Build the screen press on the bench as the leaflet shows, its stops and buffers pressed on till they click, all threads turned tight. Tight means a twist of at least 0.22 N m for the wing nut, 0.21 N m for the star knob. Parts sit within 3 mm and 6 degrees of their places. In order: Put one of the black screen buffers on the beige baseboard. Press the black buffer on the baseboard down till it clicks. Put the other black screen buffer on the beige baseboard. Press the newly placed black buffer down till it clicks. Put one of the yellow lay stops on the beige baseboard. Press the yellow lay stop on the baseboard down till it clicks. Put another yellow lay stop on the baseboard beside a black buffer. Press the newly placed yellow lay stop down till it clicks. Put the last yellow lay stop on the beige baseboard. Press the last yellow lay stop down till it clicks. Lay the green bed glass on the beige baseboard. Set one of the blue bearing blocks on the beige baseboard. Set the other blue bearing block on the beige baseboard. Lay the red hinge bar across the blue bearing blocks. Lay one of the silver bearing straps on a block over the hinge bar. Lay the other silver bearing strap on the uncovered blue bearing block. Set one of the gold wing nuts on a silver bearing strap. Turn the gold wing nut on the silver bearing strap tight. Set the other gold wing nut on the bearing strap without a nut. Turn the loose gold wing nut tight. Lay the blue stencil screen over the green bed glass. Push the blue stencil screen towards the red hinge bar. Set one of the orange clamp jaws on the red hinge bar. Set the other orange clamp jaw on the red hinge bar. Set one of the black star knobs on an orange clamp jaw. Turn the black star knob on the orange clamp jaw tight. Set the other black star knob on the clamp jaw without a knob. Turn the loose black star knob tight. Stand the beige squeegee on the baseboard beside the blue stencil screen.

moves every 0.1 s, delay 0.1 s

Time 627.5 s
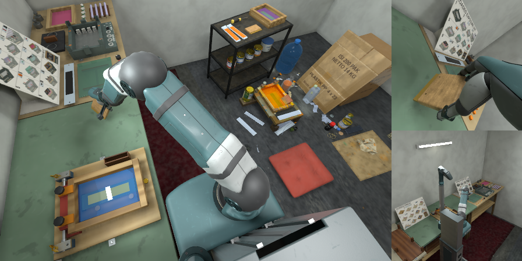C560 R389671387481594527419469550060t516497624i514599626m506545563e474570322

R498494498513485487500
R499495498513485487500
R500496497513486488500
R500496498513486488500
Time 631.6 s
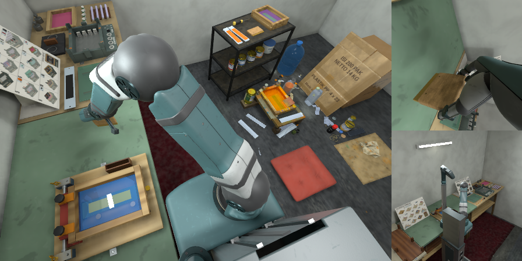C560 R400659358494581559401505484059t515498625i516600625m506545563e483549304

R521496449497494496500
R520497449497494496500
R520498449497493496500
R520499450497493496500
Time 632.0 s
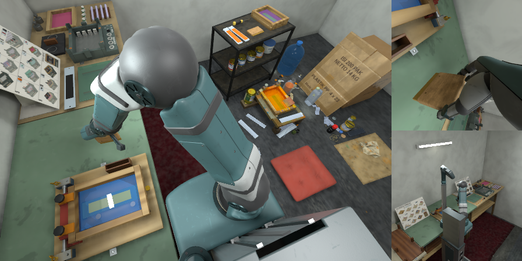C560 R409657337493583555403508476059t516498625i516600625m506545563e490541295

R519500453498493497500
R515502462498494497500
R510503473498496498500
R504503485
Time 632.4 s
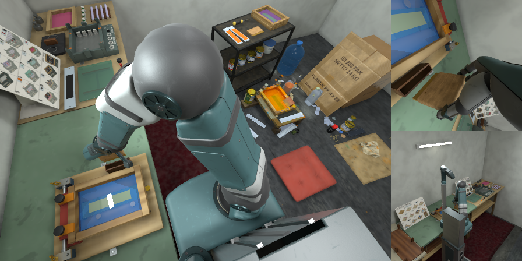C560 R416656319491585552407511466059t516498625i516600625m506545563e496537288

R501502494499499499500
hold
hold
R499503500
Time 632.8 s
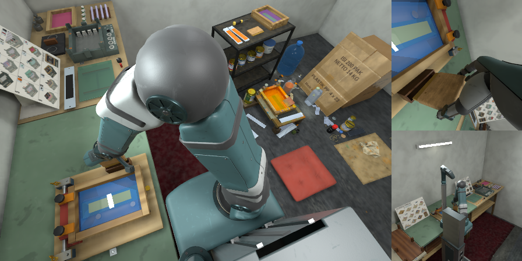C560 R417657315492586551407512464059t516498625i516600625m506545563e497536286

R498505500
R498506501499500499500
R499508501
R500509500
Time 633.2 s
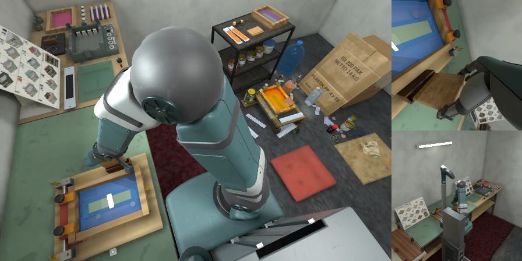C560 R417658315492586551407513464059t516498625i516600625m506545563e495537287

R500509500
R501508500
R501507500
R501504500
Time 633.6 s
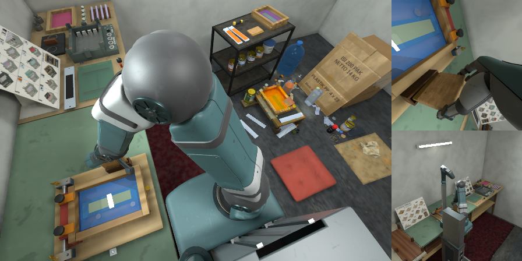C560 R417662315493586551408513464059t516498625i516600625m506545563e493539288

R501502500500500500500
hold
hold
R501502500
R501503501
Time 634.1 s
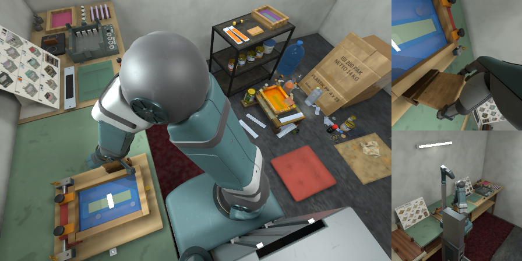C560 R417663315493586551407513464059t516498625i516600625m506545563e492539288

R501504501
R500503501
R500503501
R500503501500500501500
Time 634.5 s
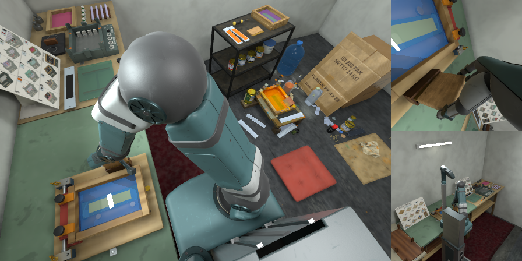C560 R417664315493586551407513464059t516498625i516600625m506545563e491539288

R499504501
R499504500500500500500
R499502500
Rt500534499
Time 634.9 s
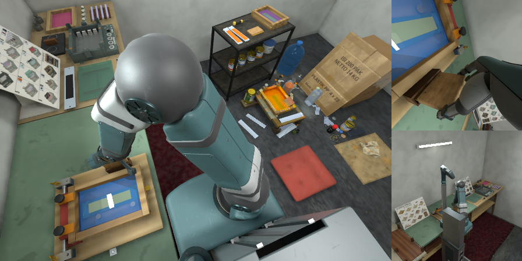C560 R417665316492586551407513465059t516498625i516600625m506545563e490540289

hold
hold
R501502500501500502500
R502503499501500503500
R503504499501500504500
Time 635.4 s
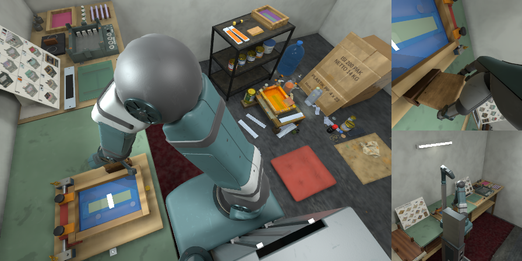C560 R417665316491585551407512465059t516498625i516600625m506545563e490540289

R503504499502500505500
R503503499
hold
R500501500
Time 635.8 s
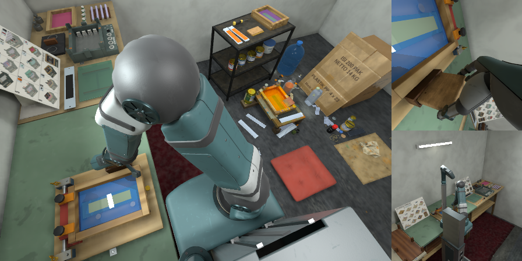C560 R418666315487584553407508464059t516498625i516600625m506545563e489540289

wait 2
R501504499500500500500
R502506498
R502508498
R502508498500499501500
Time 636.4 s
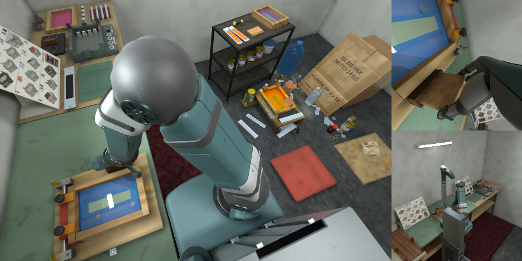C560 R418667315487584553407508464059t516498625i516600625m506545563e488541289

R502508498
R502508498501500502500
hold
hold
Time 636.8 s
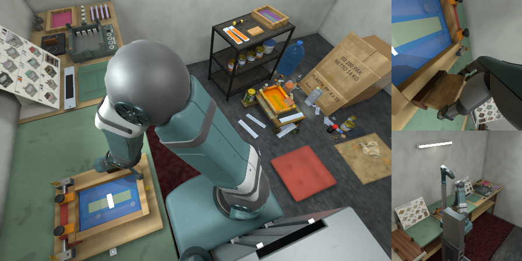C560 R419670314485583553407506464059t515498625i516600625m506545563e486543289

R500501499500500500500
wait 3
Rt501517501i500484503
Rt501500500i500499500
Rt500498500i500502500
Rt500496500i501503499
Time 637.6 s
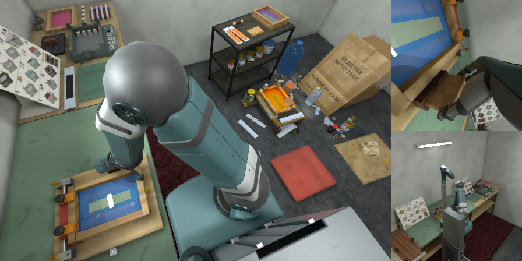C560 R419671314484583553407506464061t516497624i515601625m506545563e486543290

Rt499493499i500504499m500499503
Rt500492499i500504499m500499506
Rt500494498i500502499
Rt500498500m500500506
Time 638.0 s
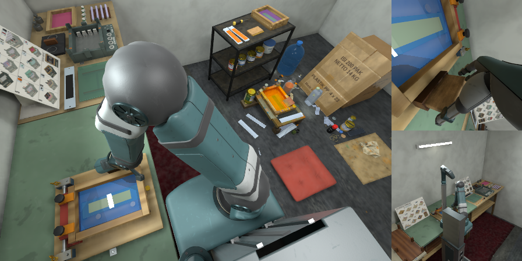C560 R419671314484583553407506464071t515489623i516606624m506544566e485543290

R501497499t500501501m500500505
R501489496500499500500m500500504
R502482494500498500500m500500503
R503481493
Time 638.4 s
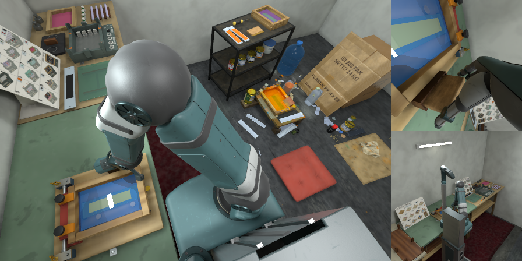C560 R419668313484583553407506463071t515487623i516602625m506544573e488541289

R502486494500499500500
R500493497
hold
R500501500
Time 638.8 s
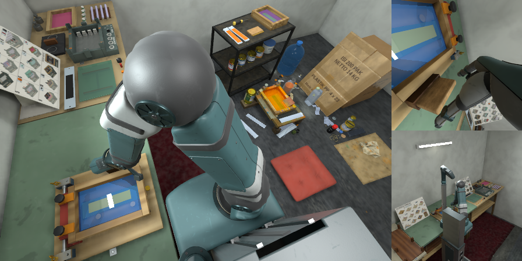C560 R420662311483583553408506462070t515488623i516602625m506544574e494538286

hold
hold
hold
R502494500498502500500
R505485499496505500500
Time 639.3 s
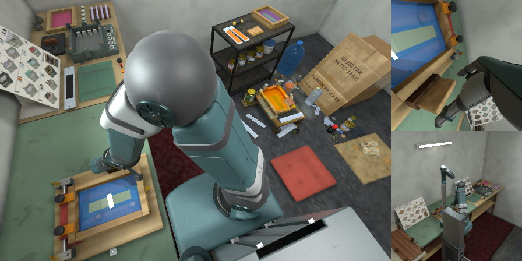C560 R420662311483583553408506462070t515488623i516602625m506544574e494538286

R511475497491510500500
R517470496487515500500
R520469496485518501500
R519473497485518501500
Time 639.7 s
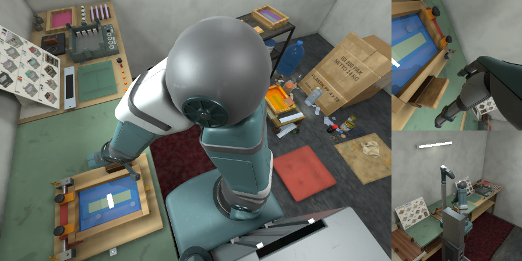C560 R425651309490590542403501477070t515488623i516602625m506544574e505533283

R515482498488514500500
R511490498492510500500
R505496499495506500500
R502500500
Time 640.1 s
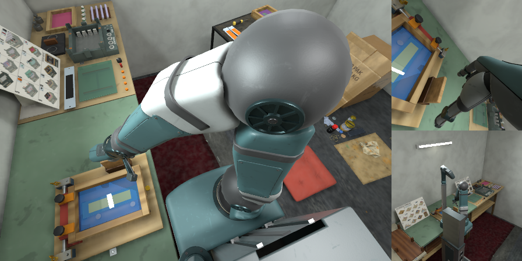C560 R431644307496596529400497495070t515488623i516602625m506544574e518530280

hold
hold
hold
hold
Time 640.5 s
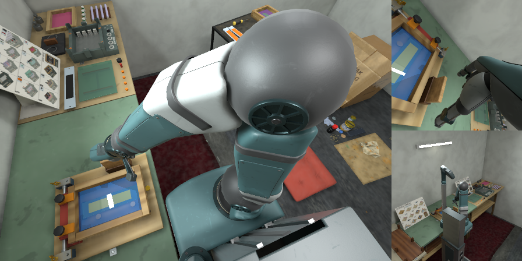C560 R431644307497596528400497496070t515488623i516602625m506544574e519530280

hold
hold
hold
hold
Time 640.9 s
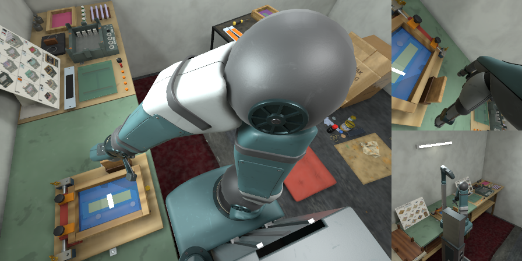C560 R431644308497596528400498496070t515488623i516602625m506544574e519530280

hold
hold
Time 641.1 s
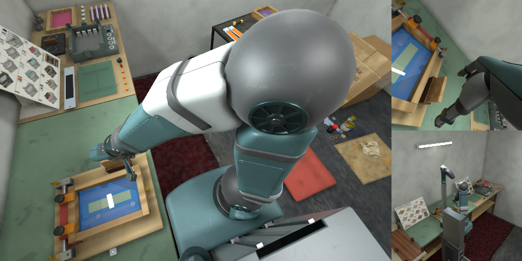C560 R431644308497596528400497496070t515488623i516602625m506544574e519530280

hold
hold
hold
hold
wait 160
done
